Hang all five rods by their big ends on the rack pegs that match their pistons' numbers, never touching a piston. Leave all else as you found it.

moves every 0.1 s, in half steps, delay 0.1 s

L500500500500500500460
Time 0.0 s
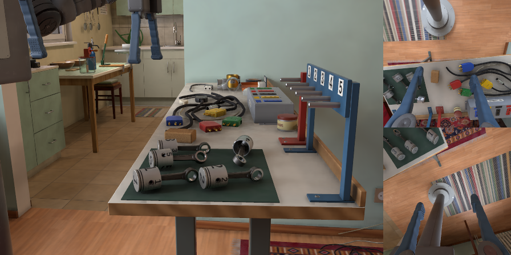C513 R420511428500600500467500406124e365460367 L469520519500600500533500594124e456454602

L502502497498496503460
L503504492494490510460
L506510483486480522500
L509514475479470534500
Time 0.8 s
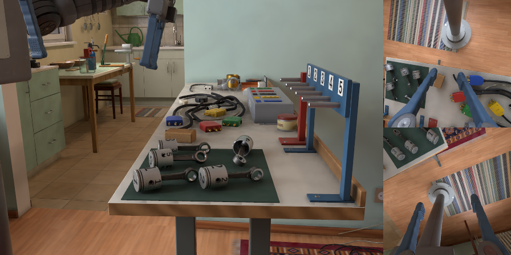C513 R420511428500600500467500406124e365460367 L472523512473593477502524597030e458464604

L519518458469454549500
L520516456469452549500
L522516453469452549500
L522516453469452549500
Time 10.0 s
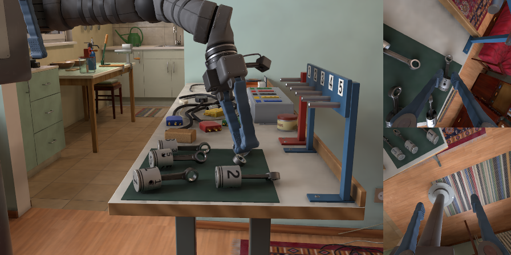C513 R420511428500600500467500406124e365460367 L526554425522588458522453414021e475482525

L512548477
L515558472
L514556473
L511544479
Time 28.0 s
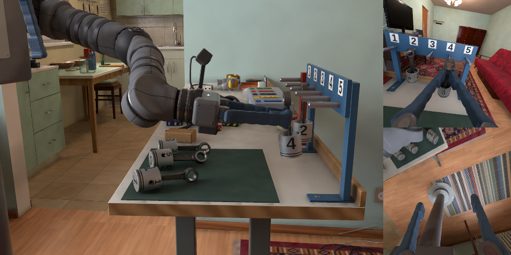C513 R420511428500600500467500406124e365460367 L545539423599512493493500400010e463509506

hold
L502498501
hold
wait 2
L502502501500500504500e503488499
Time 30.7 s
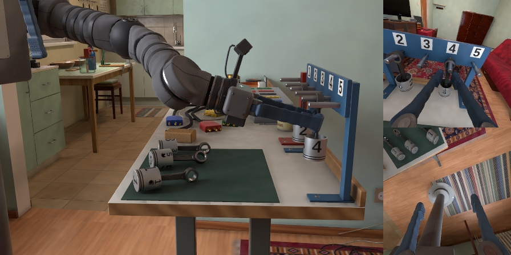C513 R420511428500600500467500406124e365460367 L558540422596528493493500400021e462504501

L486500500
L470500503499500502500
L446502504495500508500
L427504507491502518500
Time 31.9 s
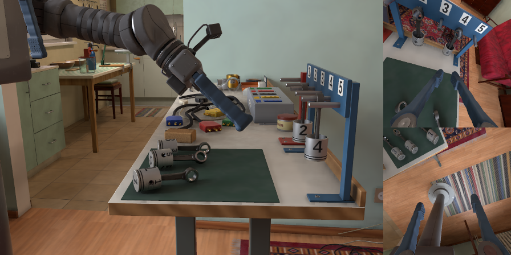C513 R420511428500600500467500406124e365460367 L521542426565572474497469405021e473504525

L384510508476490568500
L385514506478486569500
L393522502482484571500
L402530498483482569500
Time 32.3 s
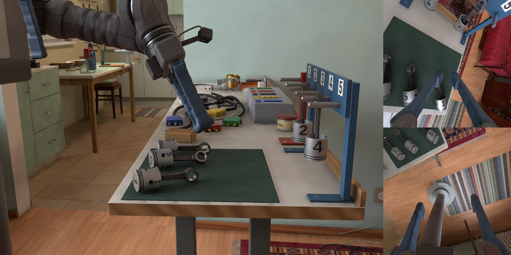C513 R420511428500600500467500406124e365460367 L502544427536587467517459410021e474505530

L422538493487480563500
L441542489489482552500
L464538487494488536500
L484530488
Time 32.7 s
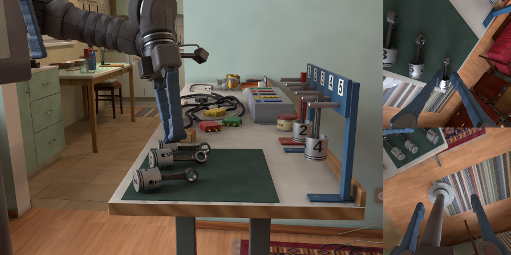C513 R420511428500600500467500406124e365460367 L491551426512592464538462416021e473509530

L495518492
hold
hold
hold
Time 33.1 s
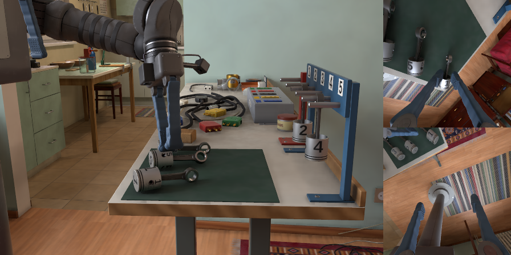C513 R420511428500600500467500406124e365460367 L490553425509593463540463416021e472510529

hold
hold
L500514496
L502528489
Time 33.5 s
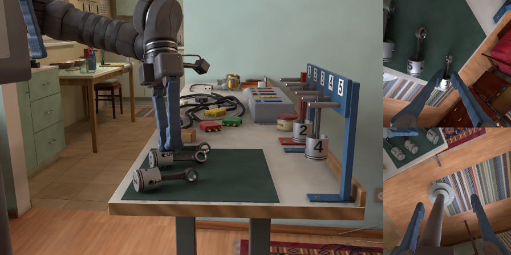C513 R420511428500600500467500406124e365460367 L490553424509593463540463416021e472510529

L504548482
L506558475
L508558472
L509548470
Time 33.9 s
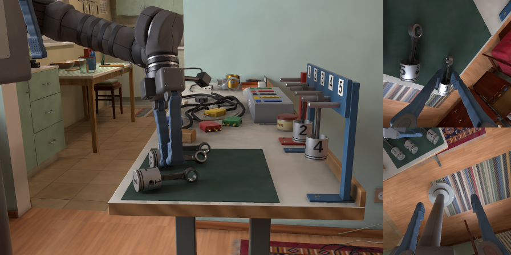C513 R420511428500600500467500406124e365460367 L491562421509593464540463416021e470514526

L511530467498500499500
L512516465
L514504471
L510504476
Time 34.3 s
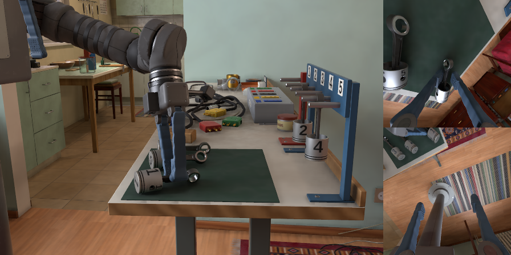C513 R420511428500600500467500406124e365460367 L493566415509593463540463416021e468515520

L507500485
hold
hold
hold
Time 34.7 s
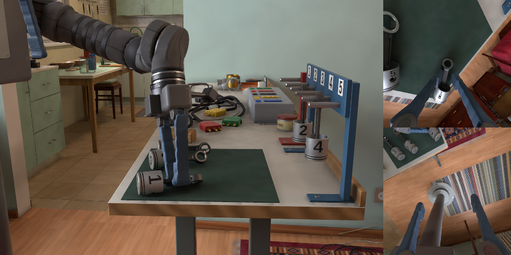C513 R420511428500600500467500406124e365460367 L494566413509593463540463416021e467515518

hold
L502500501500500500479
hold
hold
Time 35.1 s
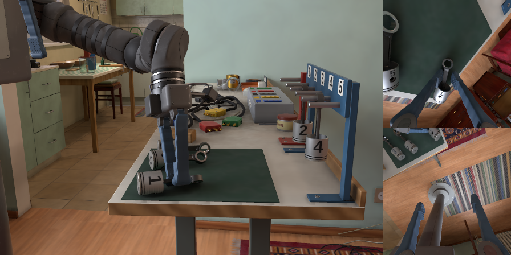C513 R420511428500600500467500406124e365460367 L494566414509593463540463416021e467515518

hold
hold
hold
hold
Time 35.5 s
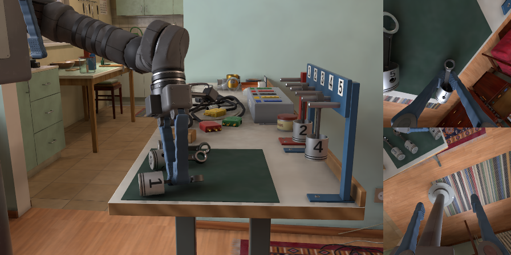C513 R420511428500600500467500406124e365460367 L494566414509593463540463416010e467515518

hold
L498484499
L500470500501500498500
L506448506504500490500
L513436513508502479500
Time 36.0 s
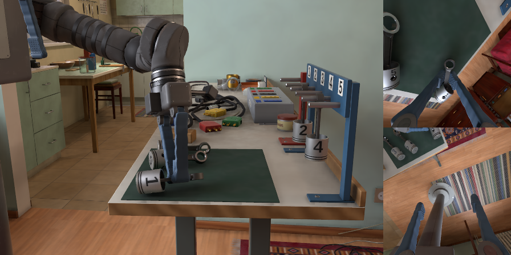C513 R420511428500600500467500406124e365460367 L494563414510593463539463416010e468513518

L524436526512502465500
L535442538518502452500
L546452555522502446500
L554458564523502444500
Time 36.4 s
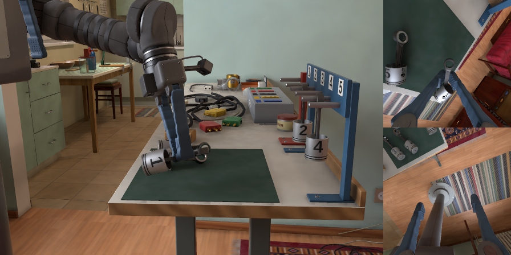C513 R420511428500600500467500406124e365460367 L498553418529591470530462413010e471507520

L560464573523502444500
L566468579522502443500
L569472583522502443500
L571474587523502444500e514490553
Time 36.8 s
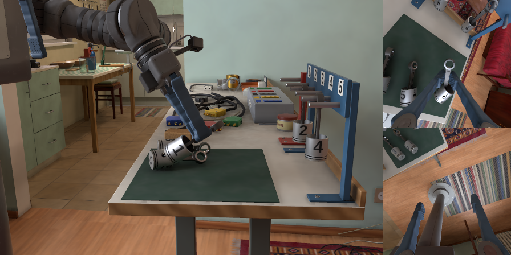C513 R420511428500600500467500406124e365460367 L509547430557580480517465408010e473504528

L573478588523502444500e513494555
L574478589523502444500e512498557
L574480589523502444500e508504559
L574480589523502444500e506504558
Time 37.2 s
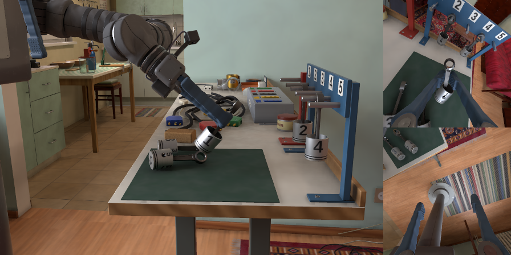C513 R420511428500600500467500406124e365460367 L521544445580559488505474404010e476504537

L575482584522502443500e504504557
L575482580522502443500
L575484573522504443500
L575484565523504444500
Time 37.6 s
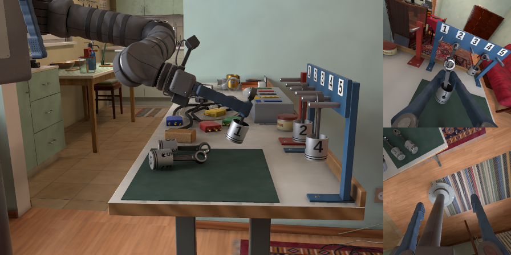C513 R420511428500600500467500406124e365460367 L534541459595530493497486401010e476504546

L570486551522504450500
L562488536517504458500
L548492521511502474500
L534496510
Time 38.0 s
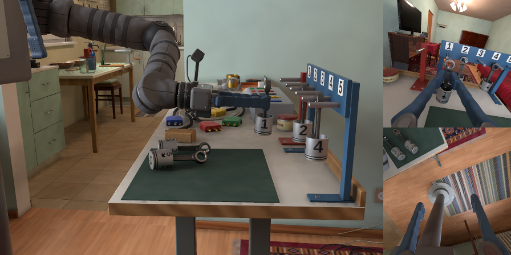C513 R420511428500600500467500406124e365460367 L546539467600503493493498400010e476505549

hold
hold
hold
hold
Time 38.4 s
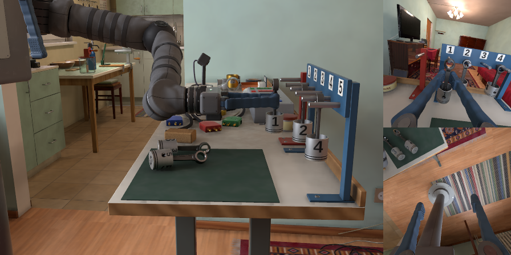C513 R420511428500600500467500406124e365460367 L549538468600500493493500400010e476505549

L507500500
L517500499
L530500497e502488489
L539500498e503484488
L546500498
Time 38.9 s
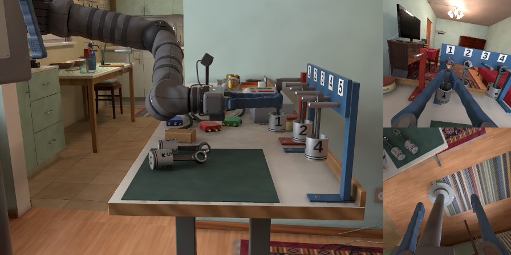C513 R420511428500600500467500406124e365460367 L552538468600500493493500400010e476504547

L549500497
L542502498
L533502497
L520502498
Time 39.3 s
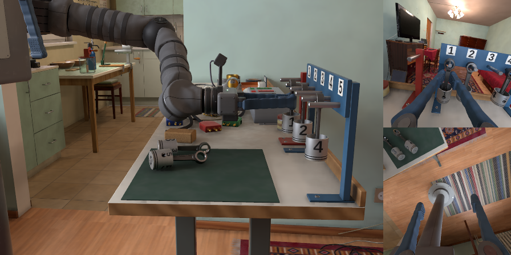C513 R420511428500600500467500406124e365460367 L560539467600500493493500400010e477503545

L510504499
L504504500
hold
hold
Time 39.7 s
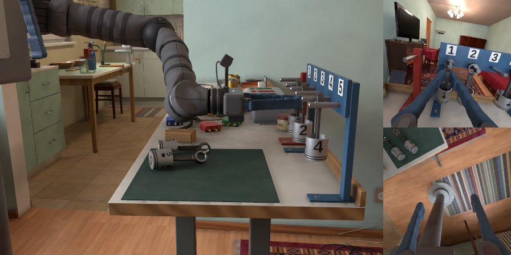C513 R420511428500600500467500406124e365460367 L562539467600501493493500400010e476503544

hold
L500500500500500500511
hold
hold
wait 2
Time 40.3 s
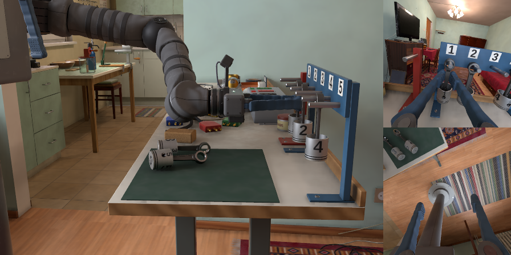C513 R420511428500600500467500406124e365460367 L562539467600501493493500400021e476503544

hold
L500500500
hold
hold
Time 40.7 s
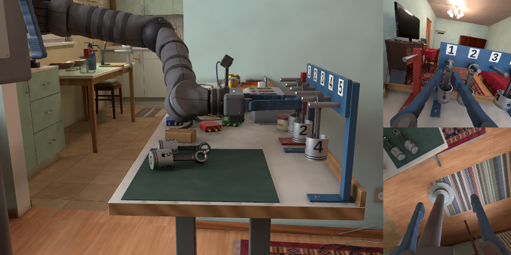C513 R420511428500600500467500406124e365460367 L562539467600501493493500400021e476503544

L487500501
L470500503499500502500
L447502502501498510500
L429502500503494518500e501496517
